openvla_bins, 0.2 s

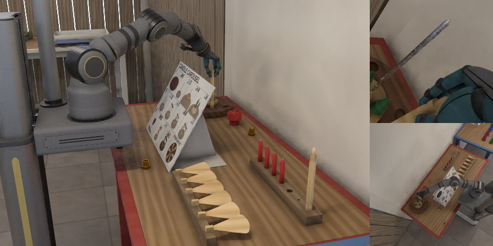R 116 -207 1806, 6 93 36, 80 -26 53, 8, tips 13 29 104, 20 50 106, 5 49 105. Base. Camera 594, -2 -94 -34

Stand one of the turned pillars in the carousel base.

128 130 129 128 128 128 0 128 128 128 128 128 128 128 128 128 128 128 128
